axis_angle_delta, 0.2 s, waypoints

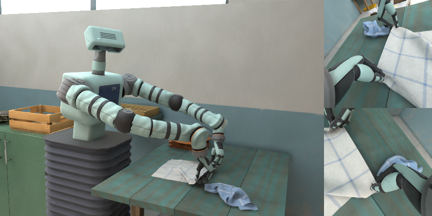R 608 -97 830, -43 1 -90, 88 20 -42, 0, tips 13 32 106, 18 41 105, 4 42 107. L 612 104 831, -37 0 -93, -71 64 29, 0, tips 11 -36 105, 19 -40 105, 3 -43 108. Base. Camera 926 -1256 1324, -39 91 -16, 92 40 3

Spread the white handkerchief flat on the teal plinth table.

right position: 0.2 -0.1 -0.4; rotation: -0.60 0.80 -0.06 0.5; thumb: 0.1 1.2 -0.4; index: -0.1 -0.8 -0.3; middle: 0.0 -0.7 -0.3
left position: 0.2 0.0 -0.4; rotation: 0.61 -0.10 0.79 1.1; gripper: 0.1; thumb: 0.3 -1.2 -0.4; index: -0.2 0.7 -0.3; middle: 0.1 0.8 -0.4
base: 0.0 0.0 0.0
